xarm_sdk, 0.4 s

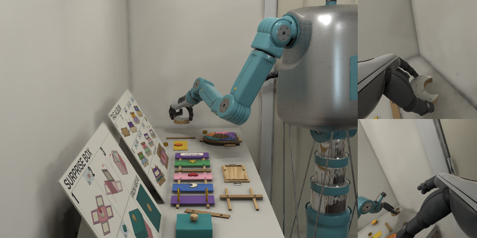R 332 41 228, 11 93 -35, 97 -3 24, 96, tips 15 -12 123, 21 106 124, 4 106 125. L 522 384 74, 45 -26 -86, -54 -84 -3, 45, tips 15 -5 125, 15 -84 125, 6 -44 64. Base. Camera -1290 1220 552, 88 -40 -24, -42 -91 -2
right.set_servo_cartesian([332.3, 40.6, 227.6, 145.5, -65.1, 120.3])
right.set_gripper_position(850)
right.move_thumb(15.0, -12.0, 123.1)
right.move_index(21.2, 105.6, 124.2)
right.move_middle(4.0, 106.3, 125.3)
left.set_servo_cartesian([522.3, 383.9, 73.7, -177.9, -31.1, -33.7])
left.set_gripper_position(394)
left.move_thumb(15.0, -4.5, 124.6)
left.move_index(15.0, -84.5, 125.3)
left.move_middle(6.4, -43.7, 63.7)
base.move(0.0, 0.0, 0.0)

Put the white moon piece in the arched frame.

right.set_servo_cartesian([332.5, 40.4, 227.8, 145.5, -65.1, 120.2])
left.set_servo_cartesian([441.1, 341.7, 103.2, -178.0, -30.9, -18.1])
left.set_gripper_position(262)
left.move_thumb(15.5, -18.6, 124.6)
left.move_index(15.8, -72.5, 125.4)
left.move_middle(6.4, -44.7, 62.9)
base.move(-0.3, 0.0, 0.0)
